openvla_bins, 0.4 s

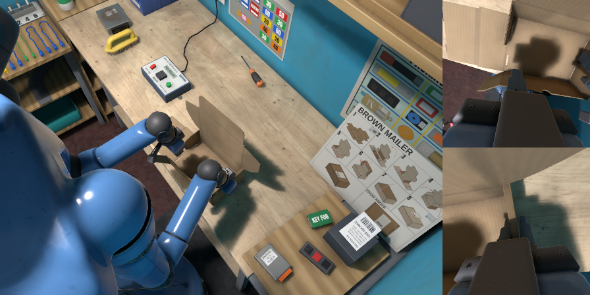R 36 142 1261, 31 31 90, 70 57 -44, 17. L -151 13 1240, 15 36 92, 71 61 -35, 0. Base. Camera 1188, 0 -50 -87

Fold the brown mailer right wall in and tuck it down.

128 128 128 128 128 128 32 110 175 124 106 110 139 1 128 128 128
